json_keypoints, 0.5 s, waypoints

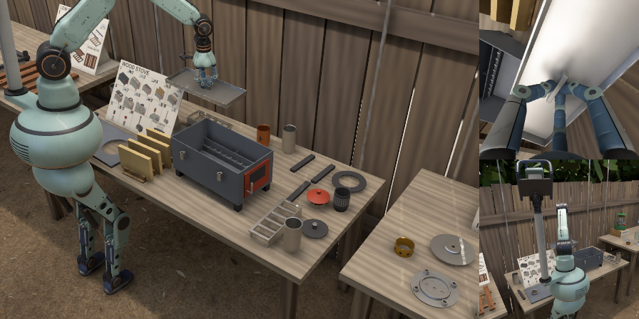R 452 -316 973, 1 0 -100, 100 -5 1, 4, tips 0 -14 147, 6 6 144, -6 5 144. Base. Camera -925 -1542 1902, 65 49 -58, 61 -79 0
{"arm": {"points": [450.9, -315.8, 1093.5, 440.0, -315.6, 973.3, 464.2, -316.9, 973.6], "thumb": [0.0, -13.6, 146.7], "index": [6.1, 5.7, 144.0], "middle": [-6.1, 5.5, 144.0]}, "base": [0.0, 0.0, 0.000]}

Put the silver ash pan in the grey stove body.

{"arm": {"points": [328.8, -482.1, 1072.6, 319.5, -482.0, 952.5, 339.9, -483.4, 952.6], "thumb": [0.0, -2.5, 140.8], "index": [-1.8, -0.4, 138.8], "middle": [1.1, -1.4, 138.9]}, "base": [-0.1, -0.3, 0.000]}
